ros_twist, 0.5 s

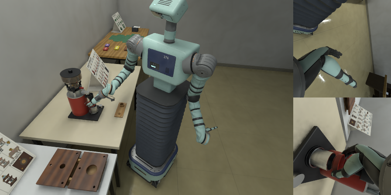R 306 -433 829, 0 -71 -71, 100 0 0, 52, tips 13 7 105, 18 72 106, 3 72 105. L -131 396 740, -89 44 7, 30 49 82, 81, tips 13 10 103, 18 -89 104, 3 -90 105. Base. Camera 827 415 1633, -66 -43 -62, -59 81 5

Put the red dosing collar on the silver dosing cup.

right_twist: {linear: {x: 0.000, y: 0.001, z: -0.002}, angular: {x: 0.00, y: 0.00, z: 0.00}}
right_gripper: {position: 0.038}
right_thumb: {thumb_x: 0.000, thumb_y: 0.000, thumb_z: 0.000}
right_index: {index_x: 0.000, index_y: 0.000, index_z: 0.000}
right_middle: {middle_x: 0.000, middle_y: 0.000, middle_z: 0.000}
left_twist: {linear: {x: 0.000, y: 0.000, z: 0.000}, angular: {x: 0.00, y: 0.00, z: 0.00}}
left_gripper: {position: 0.081}
left_thumb: {thumb_x: 0.000, thumb_y: 0.000, thumb_z: 0.000}
left_index: {index_x: 0.000, index_y: 0.000, index_z: 0.000}
left_middle: {middle_x: 0.000, middle_y: 0.000, middle_z: 0.000}
cmd_vel: {linear: {x: 0.000, y: 0.000}, angular: {z: 0.000}}
